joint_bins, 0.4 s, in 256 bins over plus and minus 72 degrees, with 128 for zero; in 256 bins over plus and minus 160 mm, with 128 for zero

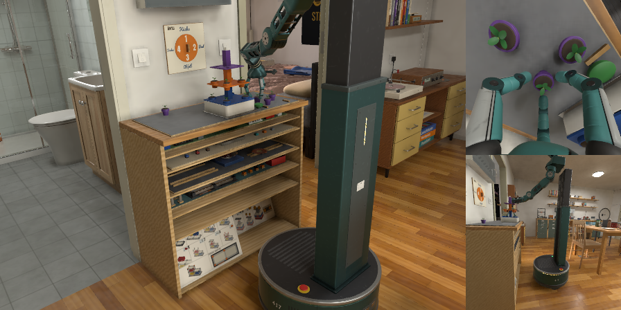R joints 16 42 39 -39 -66 -105, 582 -204 870, 0 1 -100, -20 98 1, 49, tips 0 -32 153, 28 16 153, -30 17 152. Torso joints 774. Base. Camera -844 1152 1307, 72 -59 -37, -65 -76 -4

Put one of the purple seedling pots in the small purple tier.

128 129 124 127 130 130 57 128 134 128 123 125 128 133 125 128 128 128 128 128
